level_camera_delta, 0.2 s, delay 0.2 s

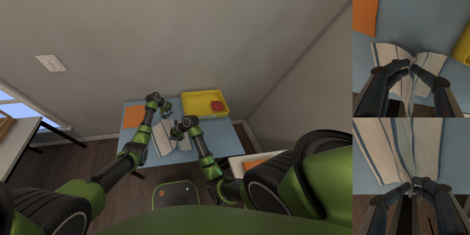R 5 768 333, -1 100 5, 98 0 22, 2, tips 0 -9 143, 12 10 145, -12 11 145. L -74 771 528, 0 100 0, 95 0 31, 2, tips 0 8 145, 12 -11 146, -12 -11 147. Base. Head -8 56. Camera 1698, 0 83 56, 100 0 0

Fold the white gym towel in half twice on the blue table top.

R542439577522487499498t500506498i500495498m500495498 L501438551500470500498t500487494i500509496m500512495 B500500500
